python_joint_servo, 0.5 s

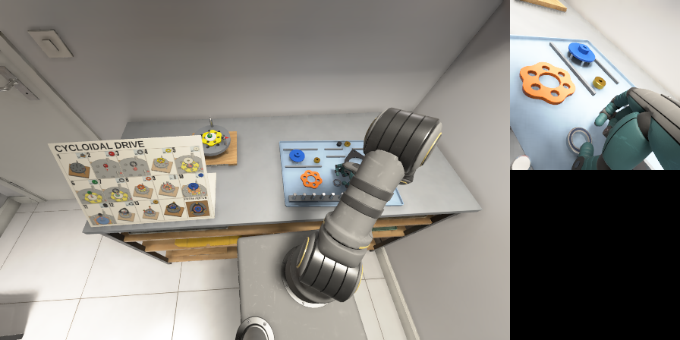R joints 32 37 -24 113 72 58 -117, 368 -212 26, -6 24 -97, 96 26 0, 15, tips 15 20 90, 14 59 92, 5 37 62. Torso joints 531. Base. Head -6 57. Camera 10 151 690, 55 -6 -83, -10 -99 0
arm.servo_j([0.551, 0.646, -0.424, 1.978, 1.252, 1.009, -2.038])
arm.gripper.move(0.015)
arm.move_thumb(0.015, 0.020, 0.090)
arm.move_index(0.014, 0.059, 0.092)
arm.move_middle(0.005, 0.037, 0.062)
torso.move(0.531)
base.move(0.000, 0.000, 0.000)
head.move(-0.103, 0.987)

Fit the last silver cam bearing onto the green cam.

arm.servo_j([0.557, 0.683, -0.403, 1.984, 1.280, 0.985, -2.098])
arm.gripper.move(0.024)
arm.move_thumb(0.014, 0.014, 0.090)
arm.move_index(0.013, 0.064, 0.091)
